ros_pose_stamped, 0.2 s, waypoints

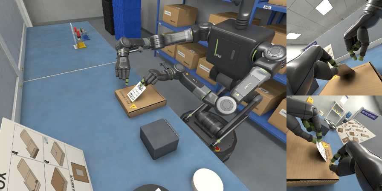R 689 -135 889, 15 34 -93, 39 84 37, 0, tips 15 38 124, 16 56 126, 6 44 74, -10 40 66, -21 39 59. L 632 -64 899, 82 -4 -57, -57 -13 -81, 0, tips 15 -41 123, 17 -51 125, 6 -45 63, -10 -43 56, -22 -41 51. Base. Camera 981 538 1386, -40 -67 -62, -87 49 2
right_pose: {position: {x: 0.6895, y: -0.1353, z: 0.8890}, orientation: {x: 0.209, y: 0.959, z: 0.186, w: 0.039}}
right_gripper: {position: 0.0000}
right_thumb: {thumb_x: 0.0150, thumb_y: 0.0376, thumb_z: 0.1242}
right_index: {index_x: 0.0160, index_y: 0.0565, index_z: 0.1256}
right_middle: {middle_x: 0.0063, middle_y: 0.0438, middle_z: 0.0744}
right_ring: {ring_x: -0.0096, ring_y: 0.0401, ring_z: 0.0657}
right_little: {little_x: -0.0210, little_y: 0.0394, little_z: 0.0594}
left_pose: {position: {x: 0.6322, y: -0.0644, z: 0.8990}, orientation: {x: -0.660, y: 0.592, z: -0.359, w: 0.290}}
left_gripper: {position: 0.0000}
left_thumb: {thumb_x: 0.0149, thumb_y: -0.0414, thumb_z: 0.1234}
left_index: {index_x: 0.0166, index_y: -0.0515, index_z: 0.1251}
left_middle: {middle_x: 0.0060, middle_y: -0.0446, middle_z: 0.0630}
left_ring: {ring_x: -0.0101, ring_y: -0.0431, ring_z: 0.0556}
left_little: {little_x: -0.0218, little_y: -0.0413, little_z: 0.0507}
base: {forward: 0.0000, left: 0.0000, turn_left: 0.000}

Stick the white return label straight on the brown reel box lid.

right_pose: {position: {x: 0.6903, y: -0.1164, z: 0.8866}, orientation: {x: 0.209, y: 0.959, z: 0.187, w: 0.039}}
right_thumb: {thumb_x: 0.0151, thumb_y: 0.0373, thumb_z: 0.1249}
right_index: {index_x: 0.0160, index_y: 0.0566, index_z: 0.1257}
right_middle: {middle_x: 0.0063, middle_y: 0.0440, middle_z: 0.0741}
right_ring: {ring_x: -0.0096, ring_y: 0.0401, ring_z: 0.0658}
right_little: {little_x: -0.0206, little_y: 0.0395, little_z: 0.0595}
left_pose: {position: {x: 0.6216, y: -0.0641, z: 0.8815}, orientation: {x: -0.665, y: 0.594, z: -0.355, w: 0.283}}
left_thumb: {thumb_x: 0.0177, thumb_y: -0.0525, thumb_z: 0.1194}
left_index: {index_x: 0.0186, index_y: -0.0394, index_z: 0.1201}
left_middle: {middle_x: 0.0060, middle_y: -0.0446, middle_z: 0.0629}
left_ring: {ring_x: -0.0102, ring_y: -0.0434, ring_z: 0.0554}
left_little: {little_x: -0.0214, little_y: -0.0413, little_z: 0.0507}
base: {forward: 0.0002, left: 0.0000, turn_left: 0.000}
